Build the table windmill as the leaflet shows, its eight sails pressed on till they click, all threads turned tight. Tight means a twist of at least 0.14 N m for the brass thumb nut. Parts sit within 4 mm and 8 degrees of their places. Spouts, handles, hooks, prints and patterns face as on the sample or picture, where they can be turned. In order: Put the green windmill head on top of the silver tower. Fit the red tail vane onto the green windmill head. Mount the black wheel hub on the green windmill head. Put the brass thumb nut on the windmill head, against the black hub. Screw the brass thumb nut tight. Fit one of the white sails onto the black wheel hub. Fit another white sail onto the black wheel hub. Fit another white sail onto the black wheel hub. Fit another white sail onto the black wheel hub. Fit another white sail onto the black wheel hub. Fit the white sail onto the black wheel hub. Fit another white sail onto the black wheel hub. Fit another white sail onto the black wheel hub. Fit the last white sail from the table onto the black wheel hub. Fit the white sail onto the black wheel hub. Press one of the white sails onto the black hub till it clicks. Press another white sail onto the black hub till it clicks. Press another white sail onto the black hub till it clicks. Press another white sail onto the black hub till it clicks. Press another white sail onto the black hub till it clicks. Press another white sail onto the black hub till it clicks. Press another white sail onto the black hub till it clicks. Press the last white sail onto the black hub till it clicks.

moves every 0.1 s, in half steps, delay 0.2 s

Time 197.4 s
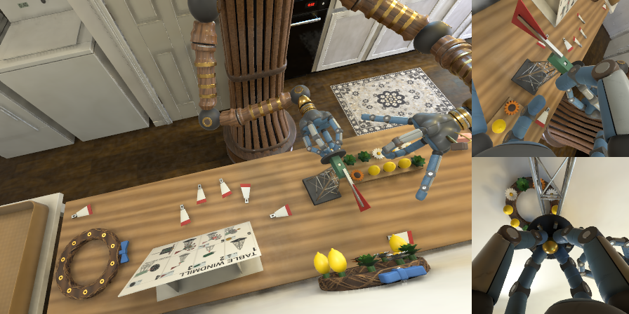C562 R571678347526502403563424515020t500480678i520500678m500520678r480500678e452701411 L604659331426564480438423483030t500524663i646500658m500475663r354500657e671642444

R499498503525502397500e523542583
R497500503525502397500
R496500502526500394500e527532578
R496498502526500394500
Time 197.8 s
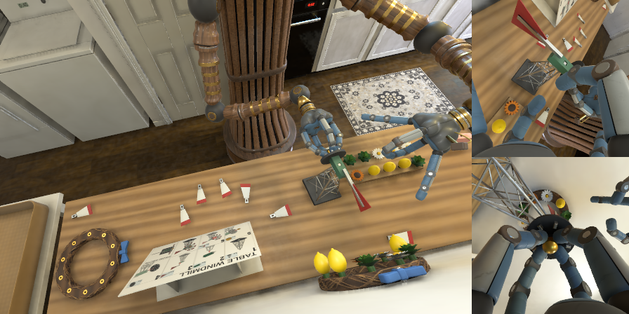C562 R571678347526502403490401495020t500480678i520500678m500520678r480500678e456712430 L604659331426564480438423483030t500524663i646500658m500475663r354500657e671642444

R496498502527502396500e530520563
R496500502526502399500
R496500502525502401500e521508541
R496500502526502403500
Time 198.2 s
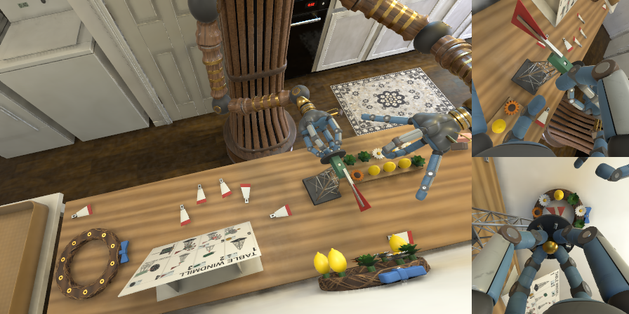C562 R571678347526502403423440478020t500480678i520500678m500520678r480500678e462718447 L604659331426564480438423483030t500524663i646500658m500475663r354500657e671642444

R496500502526502403500e511502517
R496500502522502411500
R496500502520502423500
R496500502514500449500
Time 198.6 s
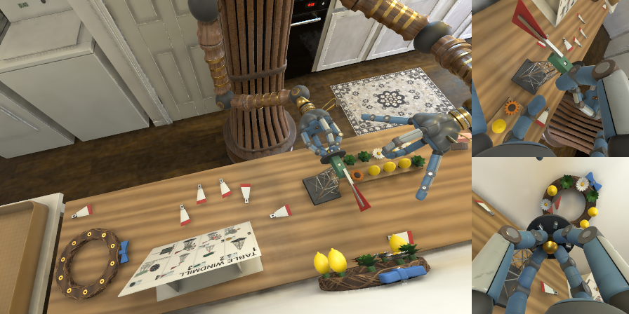C562 R571678347526501404404512474020t500481678i520500678m500520678r480500678e467720455 L604659331426564480438423483030t500524663i646500658m500475663r354500657e671642444

R496500502504500479500
hold
hold
R497498503t500506497i491502496m499492496r509499496
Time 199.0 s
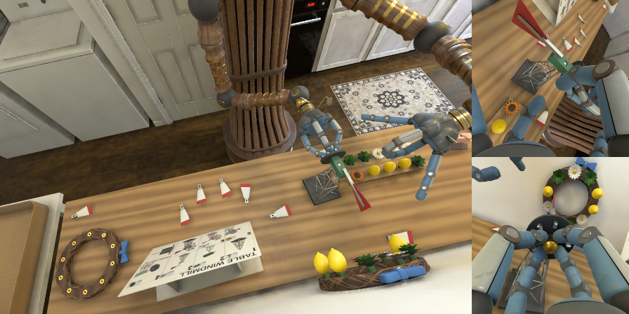C562 R571678347527501404413543476020t500481678i520500678m500520678r480500678e468720459 L604659331426564480438423483030t500524663i646500658m500475663r354500657e671642444

Rt500501499i498500499m500498499r502500499
R498500505t500499500i501500500m500501500r499500500
R496500506500500504500t500498500i502500500m500502500r498500500
R495498504493500531500t500498500i502501500m499503500r497499500e494498481
